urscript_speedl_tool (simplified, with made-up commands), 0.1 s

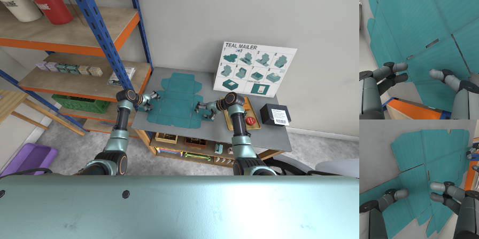R 127 658 425, -58 79 21, -75 -61 26, 38, tips 0 -27 129, 12 28 131, -12 28 131. L -159 658 506, 43 79 44, -55 62 -56, 38, tips 0 27 129, 12 -28 131, -12 -28 131. Base. Head 0 60. Camera 688, 0 87 50, 100 0 0

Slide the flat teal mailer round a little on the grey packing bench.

right: speedl(in_tool([-0.001, -0.014, 0.004, 0.00, 0.00, 0.00]), a=5)
right: rq_move(174)
right: set_thumb([0.000, 0.000, 0.000])
right: set_index([0.000, 0.000, 0.000])
right: set_middle([0.000, 0.000, 0.000])
left: speedl(in_tool([-0.001, 0.000, 0.006, 0.00, 0.00, 0.00]), a=5)
left: rq_move(173)
left: set_thumb([0.000, 0.000, 0.000])
left: set_index([0.000, 0.000, 0.000])
left: set_middle([0.000, 0.000, 0.000])
set_base([0.000, 0.000, 0.00])
set_head([0.00, 0.00])
